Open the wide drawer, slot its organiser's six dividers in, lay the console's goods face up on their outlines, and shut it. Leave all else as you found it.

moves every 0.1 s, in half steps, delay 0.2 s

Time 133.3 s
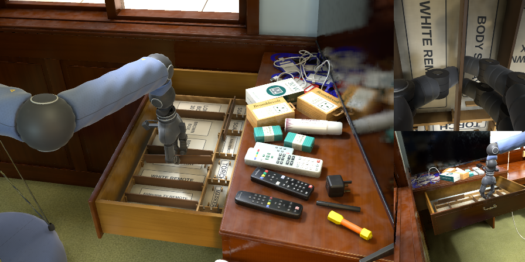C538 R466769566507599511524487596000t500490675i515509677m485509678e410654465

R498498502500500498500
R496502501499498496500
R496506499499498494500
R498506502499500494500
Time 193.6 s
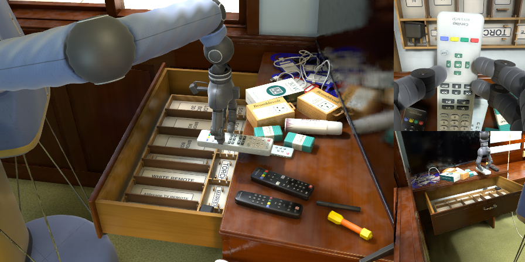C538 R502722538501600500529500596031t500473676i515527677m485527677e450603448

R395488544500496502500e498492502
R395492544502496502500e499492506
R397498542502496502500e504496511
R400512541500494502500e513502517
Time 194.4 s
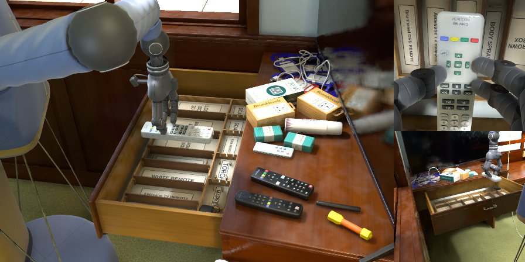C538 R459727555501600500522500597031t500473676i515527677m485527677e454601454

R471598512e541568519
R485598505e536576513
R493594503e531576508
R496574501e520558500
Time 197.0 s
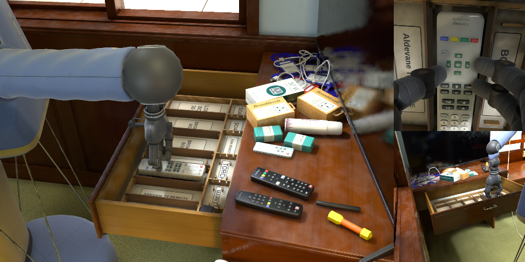C538 R454766559500600500522500598031t500473676i515527677m485527677e469629465

R498508502e501506496
R498508500e499506494
R500508500e499508494
R498510502e501512496
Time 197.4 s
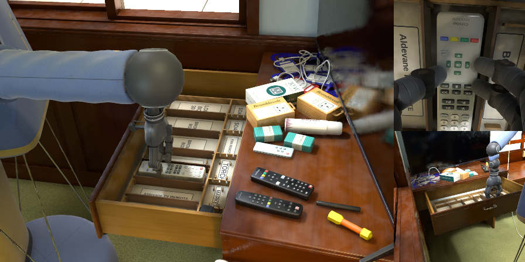C538 R454768560500600500522500598031t500473676i515527677m485527677e470630466

R500508502e501510496
R500508502e501510496
hold
R498496502
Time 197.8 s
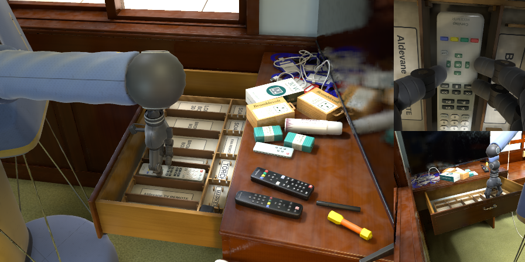C538 R454770559500600500522500598031t500473676i515527677m485527677e470632466

hold
hold
hold
hold
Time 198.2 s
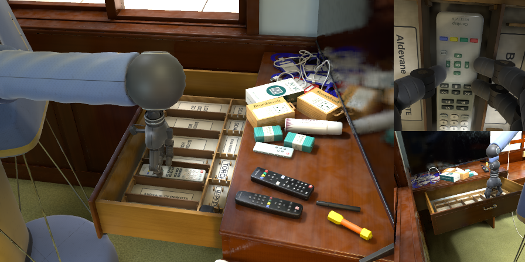C538 R454771559500600500522500598031t500473676i515526677m485526677e470632466

hold
R498494502i500492498m500492498
R497490504t500507498i500495499m500495499
Rt500499500i500501500m500501500
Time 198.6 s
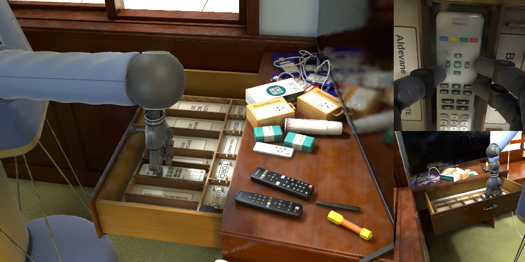C538 R454771559500600500522500598031t500473676i515526677m485526677e470632466

R500492502t500495501i500505501m500505501
R500482500500500502500t500494501i500506501
R498464502
R498440502i500502500m500502500
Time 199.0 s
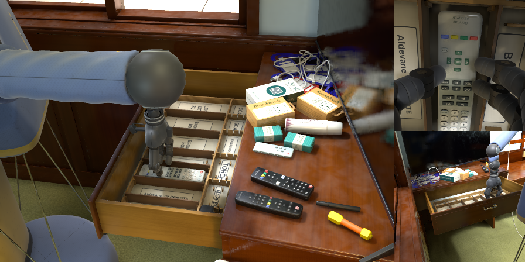C538 R454769560500600500522500598036t500470676i515528678m485529678e470631466

R498418502e477442481
R498400502e471428482
R500390500498502500500t500504500i500496500m500495500e466424477
R514390491498504500500t500505500i500495500e458430465
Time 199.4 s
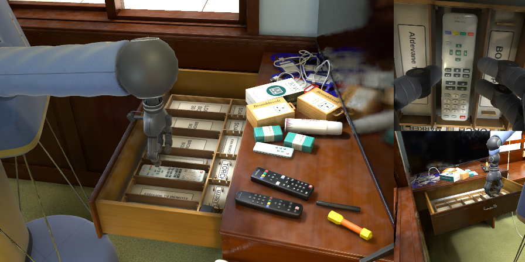C538 R454756559500600500522500598042t500467677i515532678m485531678e467623464

R531398478500504500500t500505500i500495500m500495500e449440451
R553418460500506502500t500502500i500499500m500499500
R568444445500510502500t500505499i500496499m500496499
R580472437500510500500t500502500i500498500m500498500
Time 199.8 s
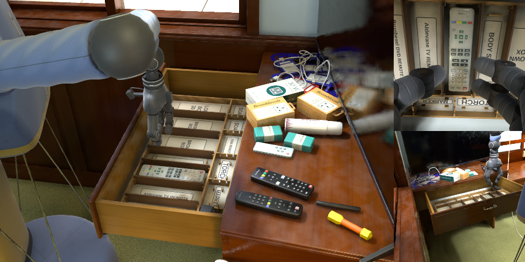C538 R459734556501600500524499597032t500472677i515527678m485527678e458608457

R585486432498510500500t500505499i500496499m500496499e465510444
R588494430498510500500t500499500i500500501m500501500e470510455
R587494432498510498500e473512460
R585494432498510498500t500497501e479514465
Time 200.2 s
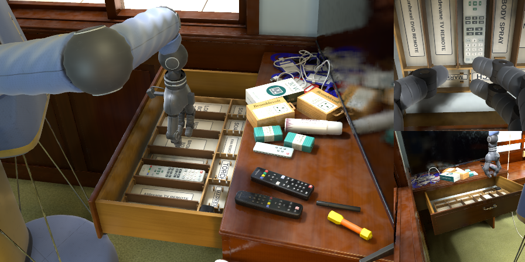C538 R476729542499600500531500595026t500476676i515524677m485524678e449607444

R586494430498510498500e481514472
R588494430498510498500e486510479
R588496430498510498500
R588494430498510498500
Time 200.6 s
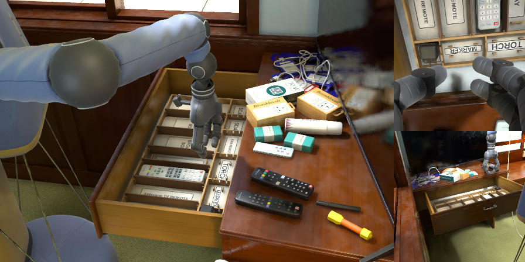C538 R494728527499600501538500592030t500473677i515525679m485525678e445609437

R586496430498512498500
R588494430498512498500e502508498
R588494430498510498500e507504506
R588492430496510497500e512506511
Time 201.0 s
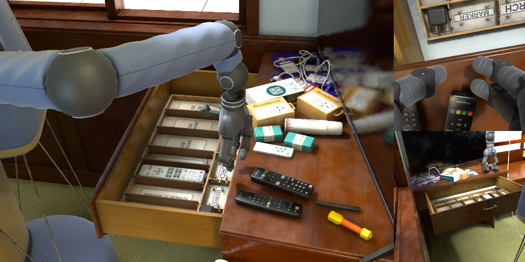C538 R515728510499600501546500589030t500473677i515525679m485526678e443611434

R586494430496510497500e516510513
R588494430498510498500e519508518
R588492430498510498500
R588492430496510497500
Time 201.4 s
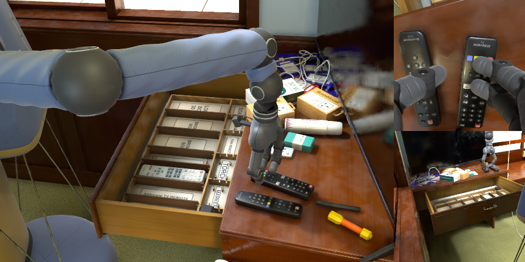C538 R531727497499600501552500586030t500473677i515525679m485526678e445612436

R587492432496510497500
R588492430498510498500
R588492430498510498500e541516549
R586492430496510497500e547516561
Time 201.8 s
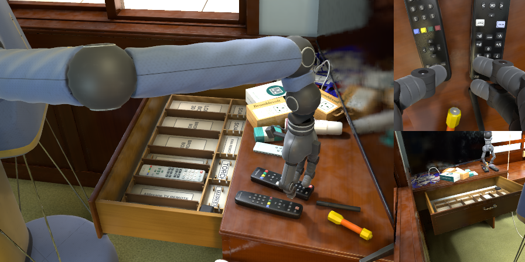C538 R550726483499600501558500582030t500473677i515525679m485526678e450613442

R587490432496510497500e553526570
R585490434496510497500e559536579
R578494438496508497500e562544588
R556498456496506497500
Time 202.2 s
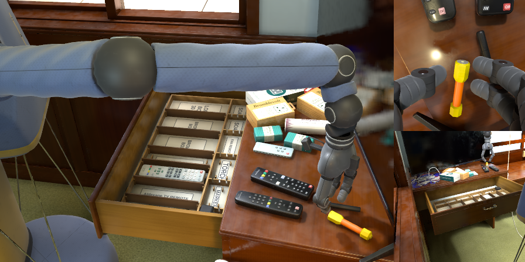C538 R568726468499600501564500577030t500473677i515525679m485526678e459616453

R533500476496506497500
R514500493
R502498500
hold
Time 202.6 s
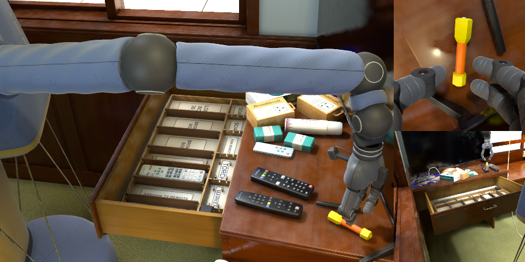C538 R579726459499600500568500574030t500473677i515525679m485526678e468623467

hold
hold
hold
R495498503
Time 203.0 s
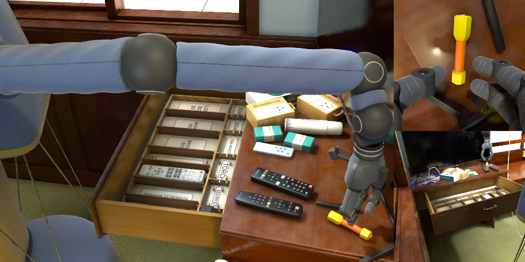C538 R579727459500600500568500574030t500473677i515525679m485526678e468623467

hold
hold
hold
R490506500
R484518499
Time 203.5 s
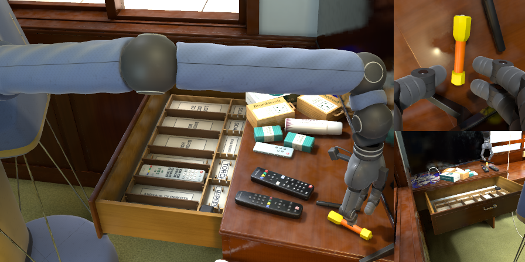C538 R579727459500600500568500574030t500473677i515525679m485526678e468623467

R482526496
R484526499
R488524500
R490520500
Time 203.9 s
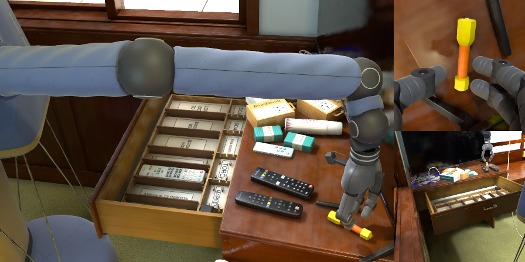C538 R577730459500600500568501574030t500473677i515525679m485526678e467624463

R489510494
R487502491
R489496494
hold
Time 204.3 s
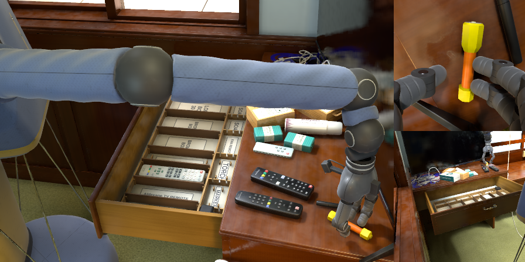C538 R576735458500600500568501574030t500473677i515525679m485526678e466626460

hold
hold
R498498502
R496502501
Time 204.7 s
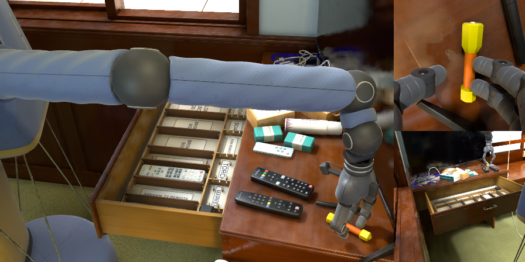C538 R575735457500600500568500574030t500473677i515525679m485526678e465625458

R496506501
R496506501
R498506502
R498506502
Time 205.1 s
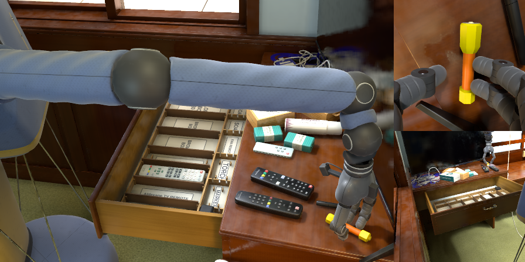C538 R575736457500600500568500574030t500473677i515525679m485526678e465626458

R497506504
R497506504
R498506502
R496496501
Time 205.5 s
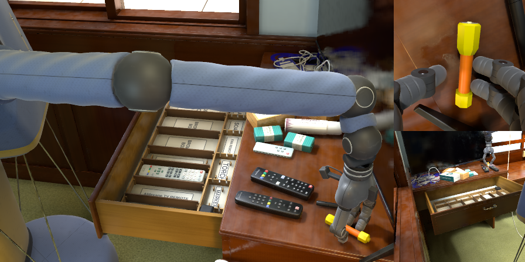C538 R575738457500600500568500574030t500473677i515525679m485526678e465627458

Ri500501500
R498496502
hold
hold
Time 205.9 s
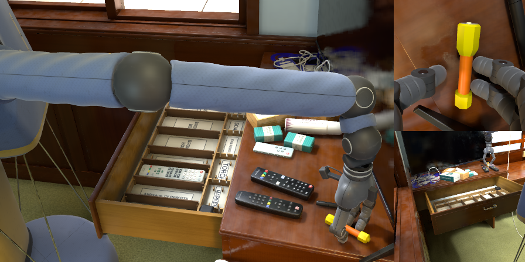C538 R575738457500600500568500574030t500473677i515525678m485526678e465627458

hold
R496494501
R496492501t500505500i500495500m500497501
Rt500506500m500496501
Rt500506500i500495500m500495500
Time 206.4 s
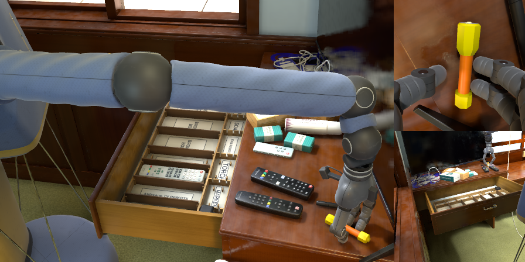C538 R575738457500600500568500574029t500474677i515525678m485525678e465627458

Rt500506500i500494500m500494500
Rt500506500i500494500m500494500
Rt500506500i500494500m500495500
Rt500506500i500494500m500494500
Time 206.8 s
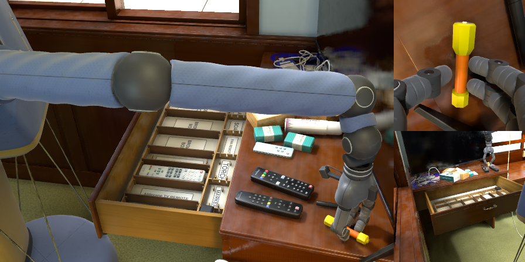C538 R575738457500600500568500574017t500481677i515519678m485520678e465627458

Rt500502499i500498499m500498499
Rt500505497i500496498m500495498
Rt500509496i500493497m500493497
Rt500511496i500492497m500492497
Ri500492497
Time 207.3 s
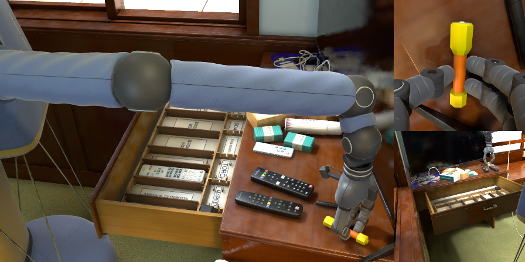C538 R575738457500600500568500574011t500483677i515516678m485517678e465627458

Rt500510496m500492497
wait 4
R498494502
hold
hold
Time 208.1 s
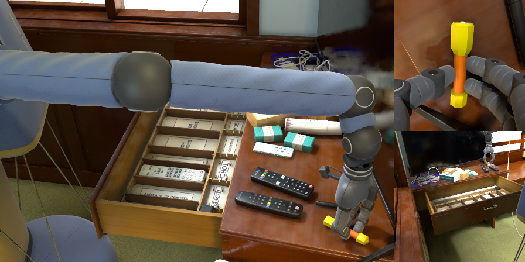C538 R575738457500600500568500574010t500484677i515516678m485517678e465627458

hold
R496482501
R495466503500498500500
R493448507500492500500
R487442516500484500500
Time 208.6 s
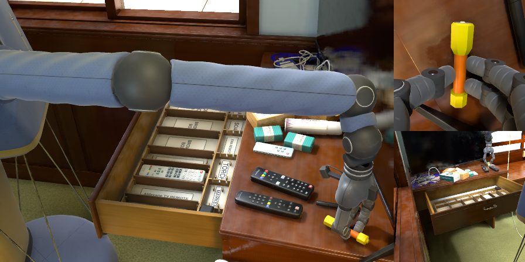C538 R575737456500600500568500574010t500484677i515516678m485517678e465627458

R472458537498474500500
R458480557496466499500
R450494567496464499500e482474480
R449496571498464500500e483474484
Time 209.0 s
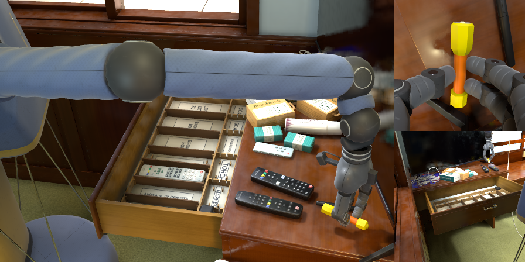C538 R571727462500600499556501583010t500484677i515516678m485517678e460618454

R448496573498464500500
R449496571498464500500
R451496572496464499500
R451496572496464501500
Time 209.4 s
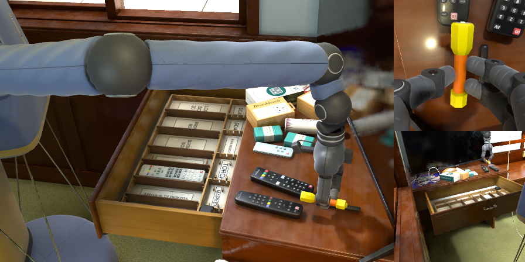C538 R562727474502600497536502593010t500484677i515516678m485517678e456613450

R448496573498464502500
R448496573498464502500e494484501
R449494571498464500500e495484503
R451494572498464500500e496482507
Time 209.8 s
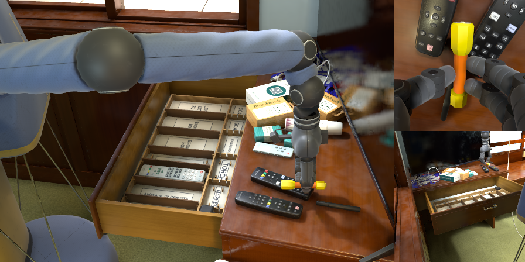C538 R553726488504600494510505599010t500484677i515516678m485517678e453609448

R449496571498464500500
R449494569496464499500
R449496571496462499500
R449498571498462502500
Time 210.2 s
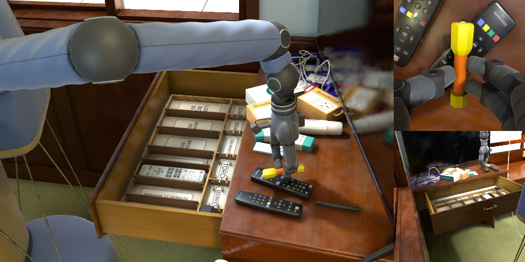C538 R542726503506600493484508598010t500484677i515516678m485517678e451604449

R451496572498464502500e509510506
R450494574498464500500e511514506
R449496571498464500500
R449496571496464499500
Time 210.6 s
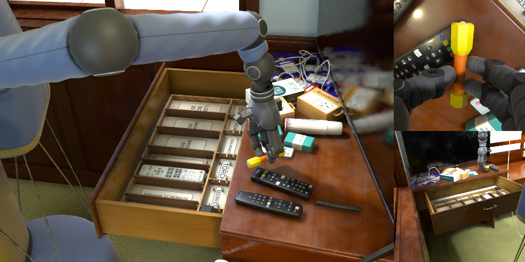C538 R532726517509599493458510590010t500484677i515516678m485517678e452602451

R449494571496464499500
R449494571496464499500
R451496570498464500500e511488527
R451498570498464500500e512486531
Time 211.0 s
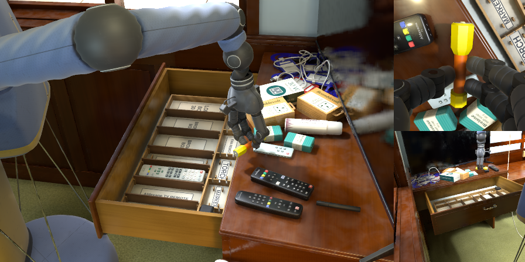C538 R522725532512599493436513576010t500484677i515516678m485517678e453601454

R449504569498464502500
R449512569496464499500
R451526570496464499500
R453540568498464500500e528514542
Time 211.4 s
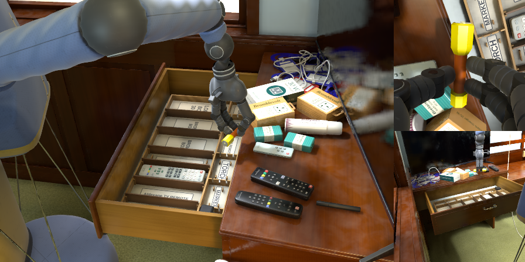C538 R512726546514599494419515556010t500484677i515516678m485517678e456597461

R459562559498466500500e532526541
R466580548498472500500e537542538
R475596534498480500500e539560530
R484602519500486500500e536568522
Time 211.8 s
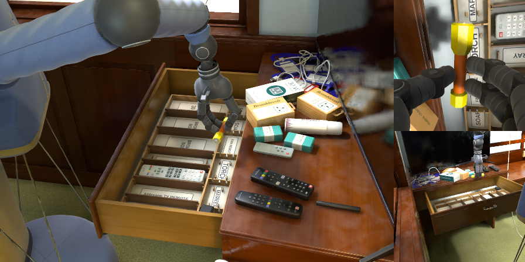C538 R503734559516599495407517533010t500484677i515516678m485517678e462599471

R492600509500492498500e532570515
R497592504500496498500
R498570502e520574492
R498544502e513572478
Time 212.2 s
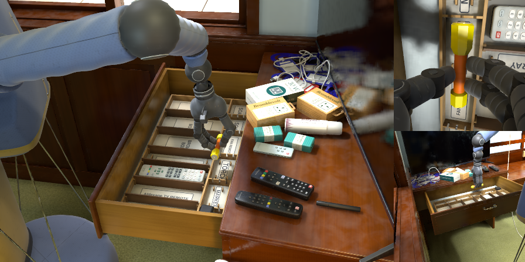C538 R500758564517598496404518522010t500484677i515516678m485517678e471615479

R498520502
R498506502
hold
hold
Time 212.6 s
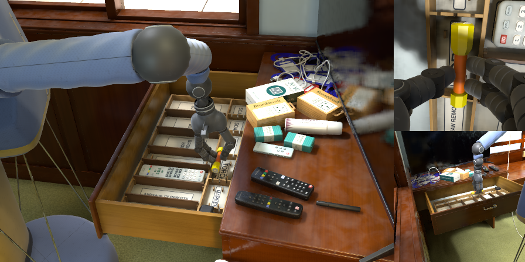C538 R500767564517598496404518522010t500484677i515516678m485517678e473624477

hold
R498498500
hold
R500498498500498500500
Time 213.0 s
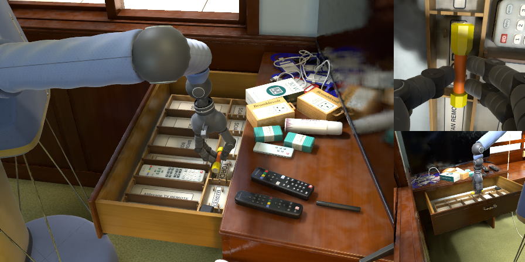C538 R500767565517598496404518522010t500484677i515516678m485517678e473624477

R500498500
hold
hold
hold
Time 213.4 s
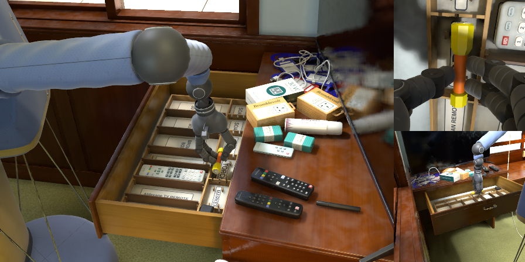C538 R500767564517598497404518521010t500484677i515516678m485517678e473624476

R500498500500502500500t500509497i500491497
R504500499
R506502499500502500500
R508504500500502500500
R508504500
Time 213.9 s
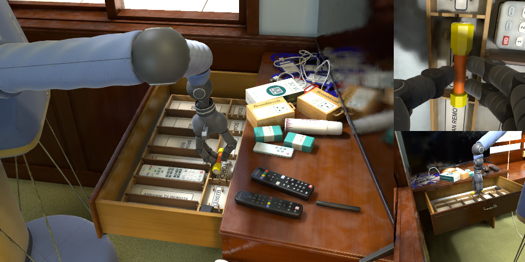C538 R500767564517598497404517522010t500484677i515516678m485517678e473624476

R506504499500502500500
R504506501
R502508500
R502508500
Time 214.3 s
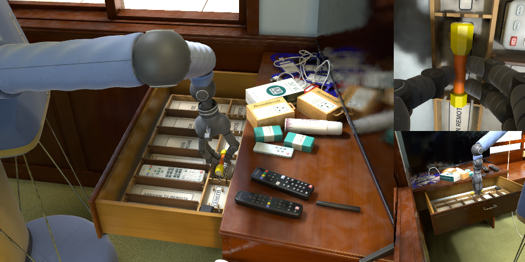C538 R502769564517599496404517524010t500484677i515516678m485517678e473626476

R500506500500502498500
R500508502
R498508502
R498496502
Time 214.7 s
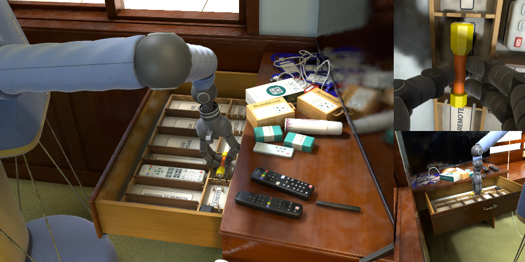C538 R503771563517598497405517524010t500484677i515516678m485517678e473627476

hold
hold
hold
R498496502
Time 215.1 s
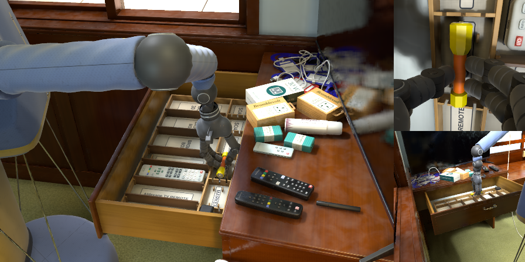C538 R503771564517598497405517525010t500484677i515516678m485517678e473628476

hold
Rt500506497i500495498m500495498
R498496502500498502500t500501500i500499500m500499500
Rt500499500i500501500m500501500
Rt500498500i500503500m500503500
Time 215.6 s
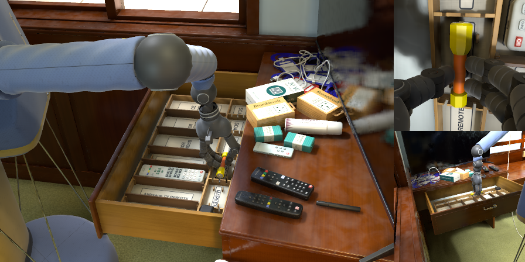C538 R503771564517598497405518524010t500483677i515516678m485517678e473628476

R498492502t500497500i500504500m500504500
R496482501t500494500i500505500m500505500
R491474502m500503500
R485468505t500497499
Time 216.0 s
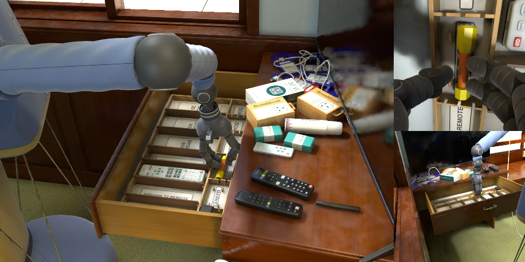C538 R503771563516599497404517524016t500481677i515519679m485520678e473627476

R478466508
R474462507498500500500
R466464507
R448474514e497480504
